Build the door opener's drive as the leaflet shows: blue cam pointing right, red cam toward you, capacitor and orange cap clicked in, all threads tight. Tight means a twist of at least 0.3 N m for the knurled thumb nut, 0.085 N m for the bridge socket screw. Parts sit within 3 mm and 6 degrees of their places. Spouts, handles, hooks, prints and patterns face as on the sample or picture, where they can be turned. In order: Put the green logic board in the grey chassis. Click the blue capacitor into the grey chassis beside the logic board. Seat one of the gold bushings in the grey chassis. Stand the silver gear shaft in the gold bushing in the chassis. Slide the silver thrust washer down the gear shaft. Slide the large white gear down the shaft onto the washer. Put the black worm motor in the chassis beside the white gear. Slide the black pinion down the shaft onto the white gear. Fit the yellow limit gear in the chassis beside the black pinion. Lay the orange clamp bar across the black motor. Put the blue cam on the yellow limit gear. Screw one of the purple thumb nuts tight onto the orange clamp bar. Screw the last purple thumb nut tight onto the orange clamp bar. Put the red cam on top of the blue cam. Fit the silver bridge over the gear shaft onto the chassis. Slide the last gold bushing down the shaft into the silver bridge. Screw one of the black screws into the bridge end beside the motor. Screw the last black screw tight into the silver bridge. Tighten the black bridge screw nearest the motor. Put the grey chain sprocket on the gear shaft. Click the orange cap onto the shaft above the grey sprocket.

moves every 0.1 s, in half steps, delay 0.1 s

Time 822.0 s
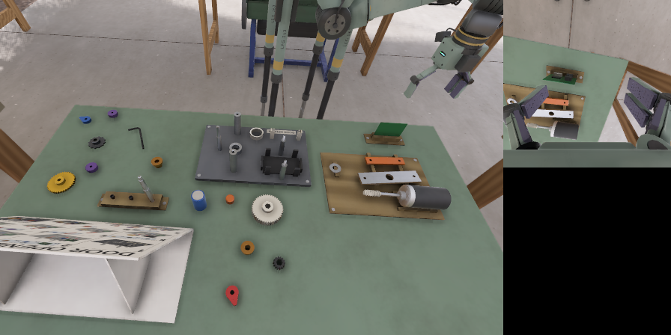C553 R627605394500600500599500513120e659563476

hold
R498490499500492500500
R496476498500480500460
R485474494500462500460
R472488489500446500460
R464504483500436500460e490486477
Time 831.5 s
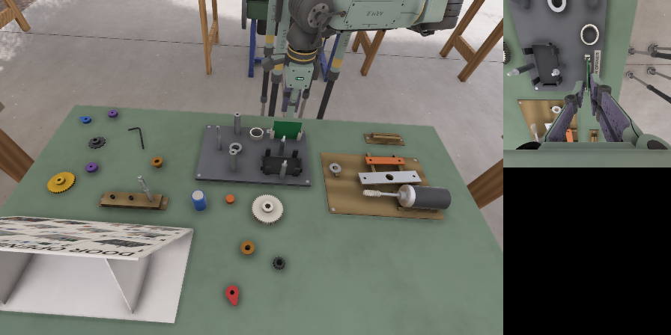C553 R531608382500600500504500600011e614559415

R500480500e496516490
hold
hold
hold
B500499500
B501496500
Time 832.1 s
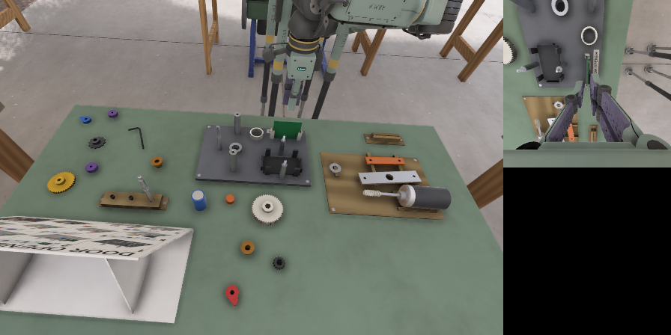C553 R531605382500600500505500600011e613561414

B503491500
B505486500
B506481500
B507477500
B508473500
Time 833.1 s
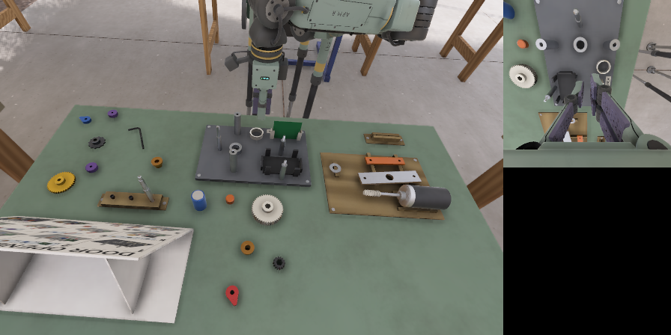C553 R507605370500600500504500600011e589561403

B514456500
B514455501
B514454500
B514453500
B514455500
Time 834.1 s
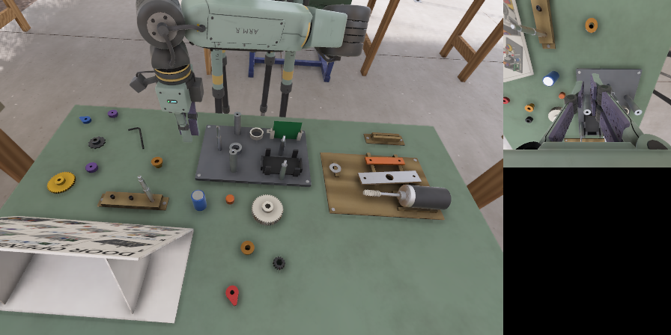C553 R464605350500600500504500600011e546561382

B510468500
B509471501
B508475500
B507479500
B505483500
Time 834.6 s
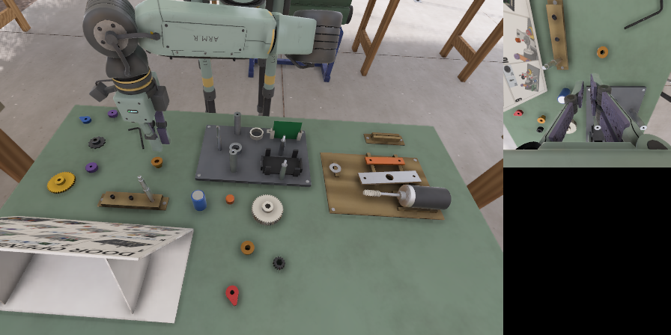C553 R451605343500600500504500600011e533561376

B503488500
B502493500
hold
hold
hold
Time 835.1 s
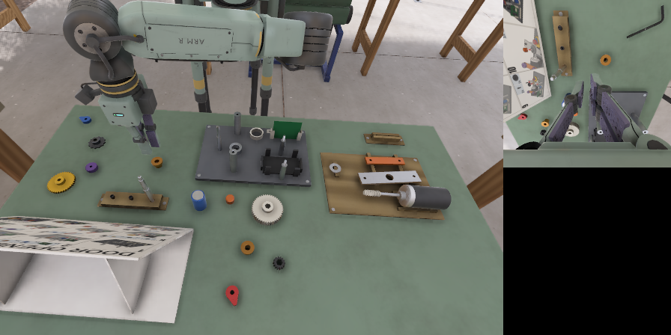C553 R448605342500600500504500600011e530561374

hold
hold
R506484496
R518474488500500500537
R545490473
R572518456
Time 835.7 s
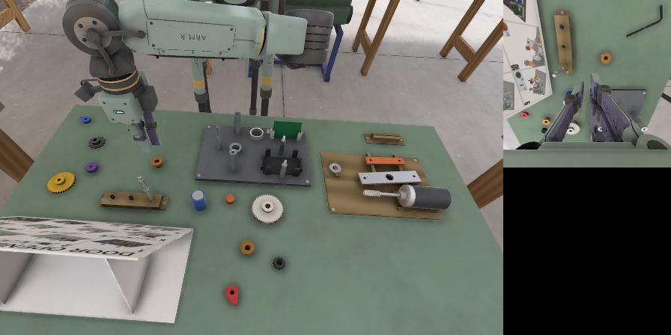C553 R450602340500600500504500600013e532561376

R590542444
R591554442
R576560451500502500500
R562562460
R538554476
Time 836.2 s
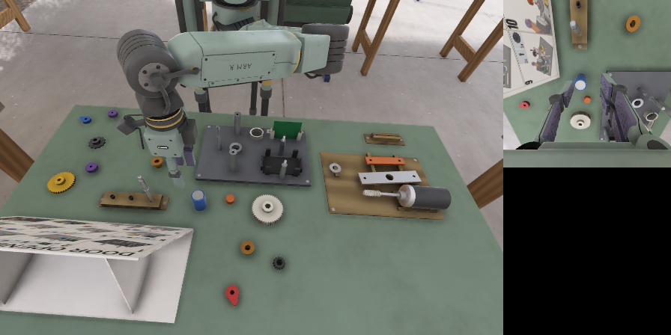C553 R469612328500600501504499600048e542569378

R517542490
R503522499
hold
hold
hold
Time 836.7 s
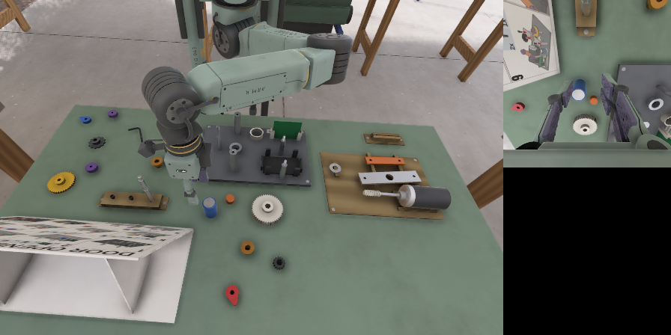C553 R474621325500600500505500600048e545573379

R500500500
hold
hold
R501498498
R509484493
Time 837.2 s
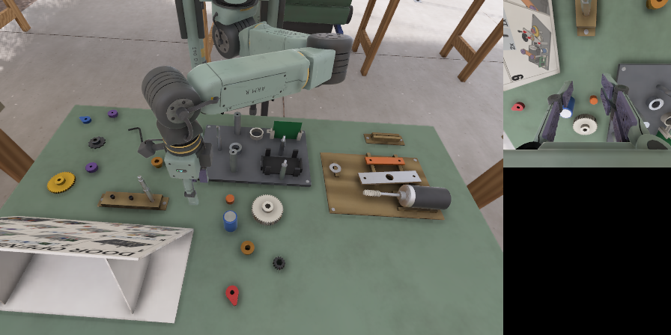C553 R474621324500600500505500600048e545573379

R524470484
R552468467
R573478452
R581496449
R573514452
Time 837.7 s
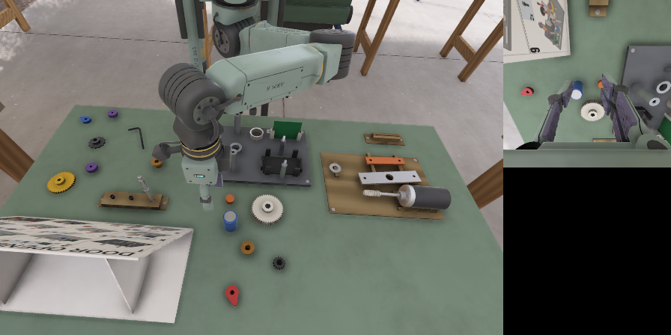C553 R487616315500600500505500600048e547572381

R549528470
R519532486
R503522497
hold
hold
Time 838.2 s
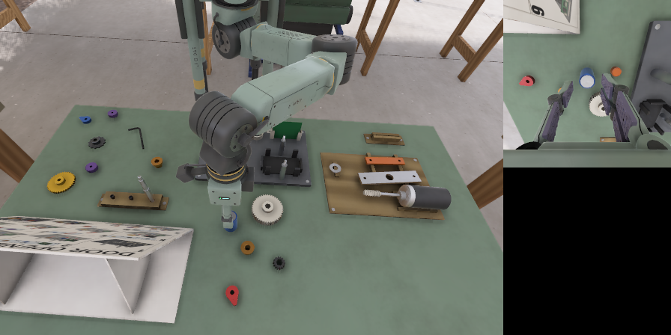C553 R494621311500600500505500600048e548575381

hold
R500516500
R499532502
R500544500500498500500
R498542499
R500536500
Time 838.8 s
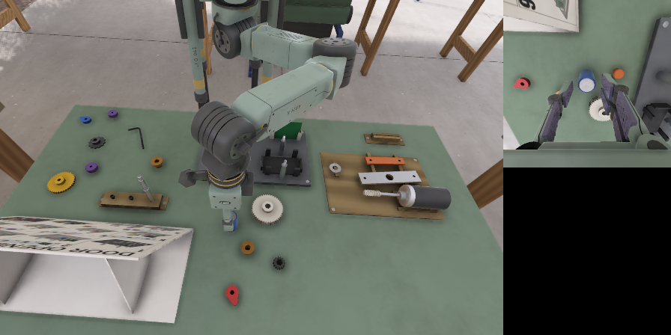C553 R494627311500600500504500600048e549578381

R500526500
R500512500
hold
hold
R500500500500500500473
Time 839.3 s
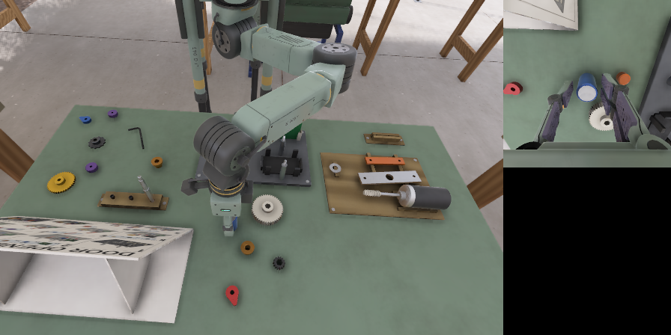C553 R494632311500600500504500600048e550581381

hold
hold
hold
hold
hold
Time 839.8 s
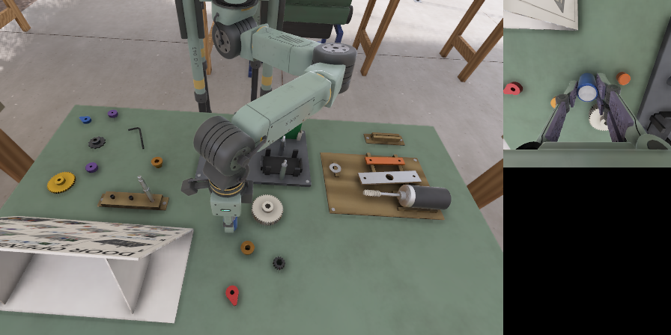C553 R494632311500600500504500600031e550581381

hold
hold
hold
hold
R500480500
R499456502
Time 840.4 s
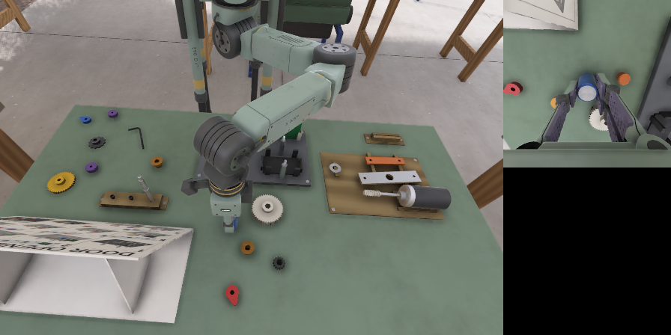C553 R494632311500600500504500600030e550581381

R502426512
R505408524
R511410552
R516426582
R523450607
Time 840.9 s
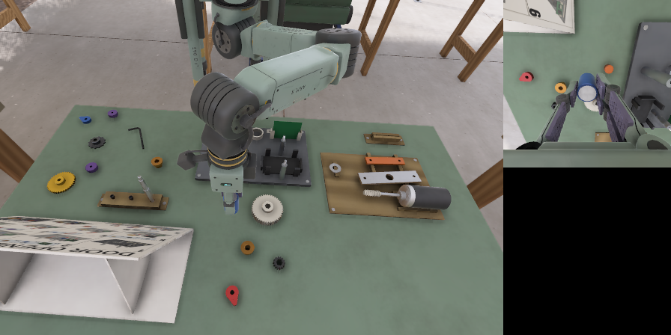C553 R495613319500600499504501600030e554570388

R526472616
R526486621
R526488623
R526488627
R526488623e544490600
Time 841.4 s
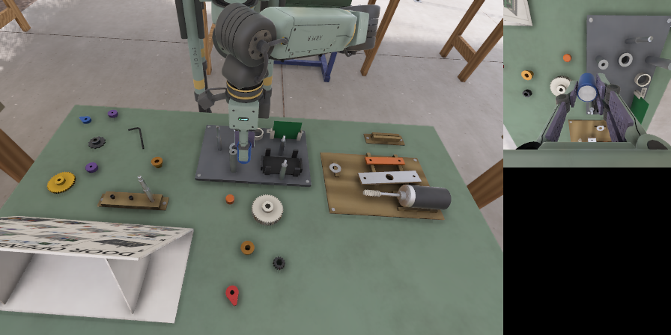C553 R502606349500600499504501600030e568568410

R527492625e538482615
R526498623e534494613
R522524606e532522595
R517552585e528540574
R510574556e523546550
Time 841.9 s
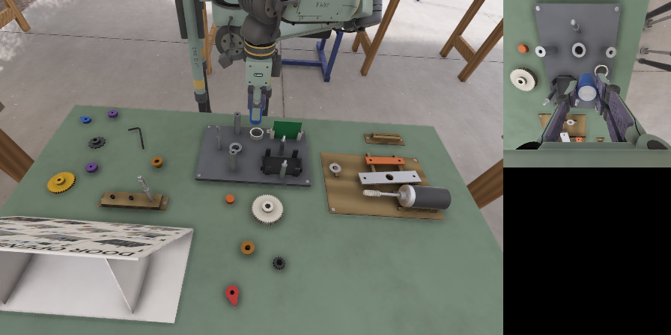C553 R509608378501600499504501600030e577570435

R505580530
R502570512
R501548503
R500524500
hold
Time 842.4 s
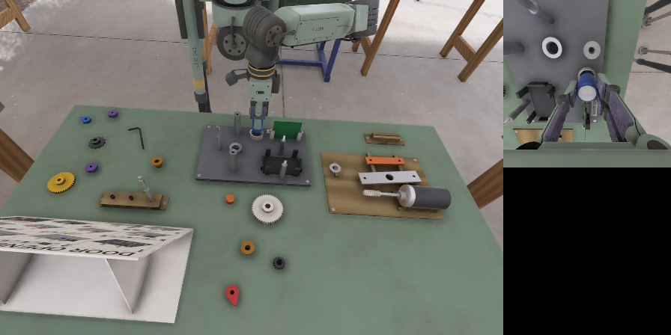C553 R510624384500600500504500600030e580578439

hold
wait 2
R498500499
R498502499501502498500
R498508499
R500510500
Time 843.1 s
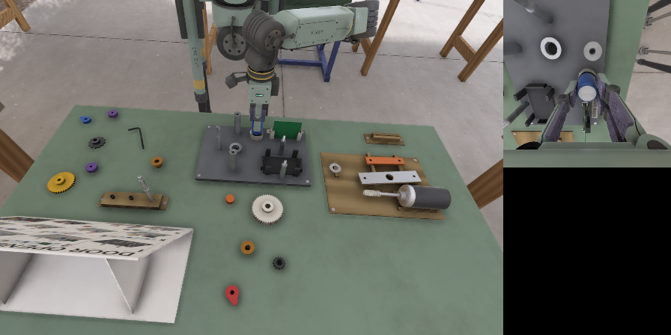C553 R510625384501600500505500600030e580578438

R500512500
R499512502
R499512502
R500514500
R500518500
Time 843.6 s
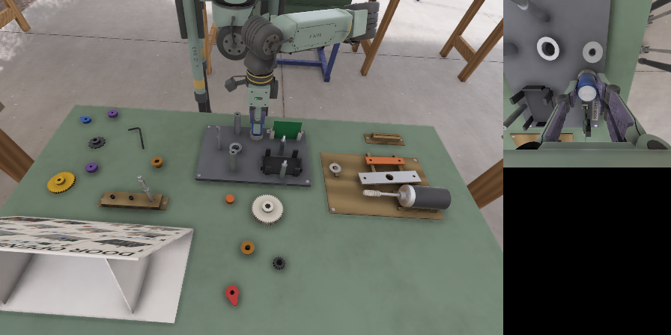C553 R510627384501600500505500600030e580578438

R500520500
R500520500
R500522500
hold
hold
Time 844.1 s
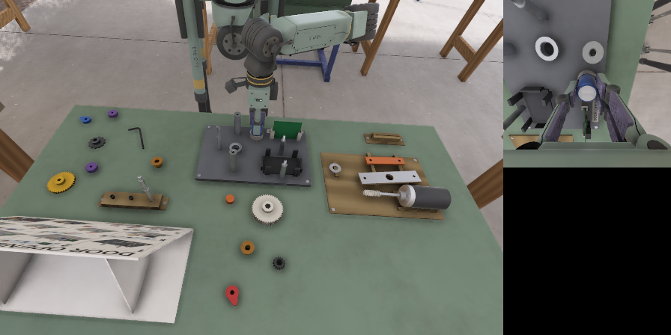C553 R510628384501600500505500600030e580579438

hold
hold
R500524500
R500530500
R500530500
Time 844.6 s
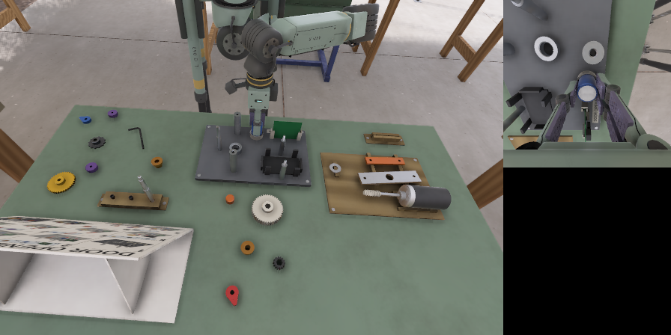C553 R510629384501600500505500600030e580580438

hold
hold
R500514500
R500504500
R498500499
hold
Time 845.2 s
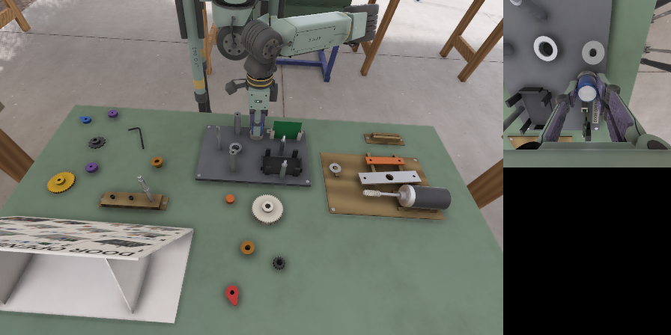C553 R510629384501600500505500600030e580580438

hold
R500500500500500500511
hold
hold
hold
hold
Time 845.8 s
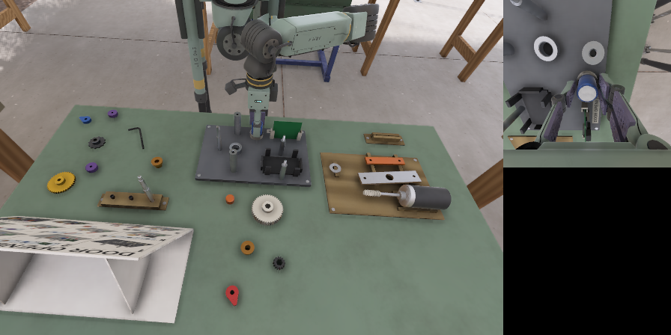C553 R510629384501600500505500600042e580580438

hold
R498478499
R499454493
R498432467
R497430438502500501505
